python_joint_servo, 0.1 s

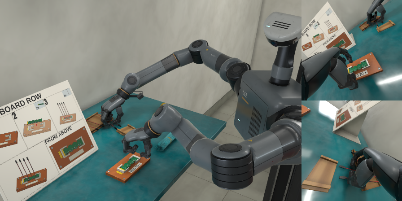R joints 58 90 -83 86 -47 26 139, 600 -366 7, 5 8 -100, 92 39 7, 5, tips 17 31 108, 25 62 109, 6 44 75, -13 40 66. L joints 80 53 -86 124 44 -60 74, 520 -37 66, 3 -2 -100, -88 48 -4, 21, tips 17 -20 107, 26 -72 109, 6 -44 74, -13 -40 66. Torso joints 542. Camera 636 983 764, -14 -90 -42, -99 13 5
right.servo_j([1.008, 1.568, -1.456, 1.496, -0.824, 0.459, 2.432])
right.gripper.move(0.005)
right.move_thumb(0.017, 0.031, 0.108)
right.move_index(0.025, 0.062, 0.109)
right.move_middle(0.006, 0.044, 0.075)
right.move_ring(-0.013, 0.040, 0.066)
left.servo_j([1.395, 0.918, -1.496, 2.162, 0.770, -1.045, 1.296])
left.gripper.move(0.021)
left.move_thumb(0.017, -0.020, 0.107)
left.move_index(0.026, -0.072, 0.109)
left.move_middle(0.006, -0.044, 0.074)
left.move_ring(-0.013, -0.040, 0.066)
torso.move(0.542)

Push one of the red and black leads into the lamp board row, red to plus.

right.servo_j([1.037, 1.587, -1.458, 1.510, -0.844, 0.482, 2.464])
right.gripper.move(0.006)
right.move_thumb(0.017, 0.030, 0.108)
left.servo_j([1.395, 0.919, -1.496, 2.163, 0.770, -1.045, 1.297])
left.move_thumb(0.018, -0.020, 0.108)
left.move_ring(-0.013, -0.040, 0.067)
